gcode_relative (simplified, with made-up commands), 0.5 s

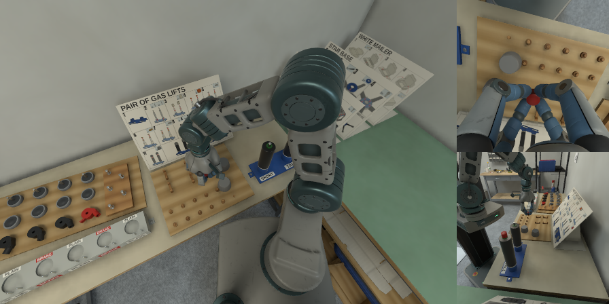R 337 254 134, 0 1 -100, 8 100 1, 15, tips 0 -16 157, 17 0 157, 0 18 157, -17 0 156. Base. Head 1 57. Camera 10 164 786, 55 1 -84, 2 -100 0

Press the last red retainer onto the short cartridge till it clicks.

G91 G1 X38.1 Y-98.9 Z60.5 A0.0 B0.0 C0.0 S0.1
